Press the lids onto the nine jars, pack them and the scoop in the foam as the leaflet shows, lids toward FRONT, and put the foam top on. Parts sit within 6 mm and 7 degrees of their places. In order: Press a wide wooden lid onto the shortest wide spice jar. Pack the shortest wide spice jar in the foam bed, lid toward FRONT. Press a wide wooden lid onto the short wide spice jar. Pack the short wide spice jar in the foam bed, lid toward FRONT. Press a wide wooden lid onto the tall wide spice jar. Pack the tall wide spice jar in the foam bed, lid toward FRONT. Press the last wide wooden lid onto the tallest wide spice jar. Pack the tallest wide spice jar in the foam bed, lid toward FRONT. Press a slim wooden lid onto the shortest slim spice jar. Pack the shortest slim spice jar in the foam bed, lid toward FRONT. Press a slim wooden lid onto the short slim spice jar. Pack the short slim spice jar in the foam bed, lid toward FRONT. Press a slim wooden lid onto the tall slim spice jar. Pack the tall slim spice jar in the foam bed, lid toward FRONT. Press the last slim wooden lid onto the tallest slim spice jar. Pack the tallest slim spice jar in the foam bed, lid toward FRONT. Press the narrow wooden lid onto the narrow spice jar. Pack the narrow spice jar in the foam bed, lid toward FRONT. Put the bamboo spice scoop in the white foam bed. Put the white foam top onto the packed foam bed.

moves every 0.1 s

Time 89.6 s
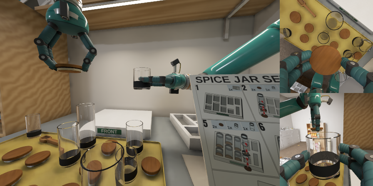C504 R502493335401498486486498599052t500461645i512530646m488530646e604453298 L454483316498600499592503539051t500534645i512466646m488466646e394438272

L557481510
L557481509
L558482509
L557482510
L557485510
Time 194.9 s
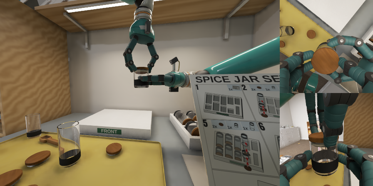C504 R501492335401500485485499599044t500466645i512527647m488527646e610464295 L500482333497600501590502544043t500529644i512470646m488469646e443432288

L500495500
L500493500
L500495499
L500497500
hold
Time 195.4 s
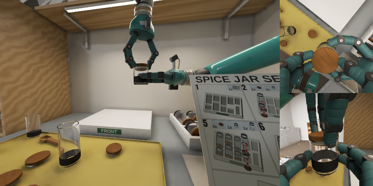C504 R501490335401499485485499599044t500466645i512527647m488527646e610463295 L500479334497600500590503544043t500529644i512469646m488469646e444431287

hold
hold
hold
hold
hold
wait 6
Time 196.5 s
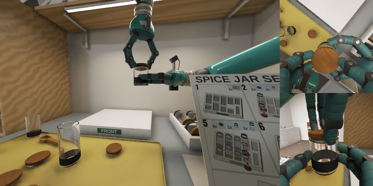C504 R501490335401500486486499599044t500466645i512527647m488527646e610463295 L500479334497600500590503544043t500529644i512469646m488469646e444431287

hold
hold
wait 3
L500494499
L500487499
L500483500
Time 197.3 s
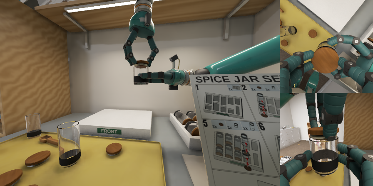C504 R501489335401499485485499599044t500466645i512527647m488527646e610463295 L500476333497600500590503544043t500529644i512469646m488469646e445430287

L500481499e507489495
L497479495
L491482488500500501500
L481490476501500501500
L473501465
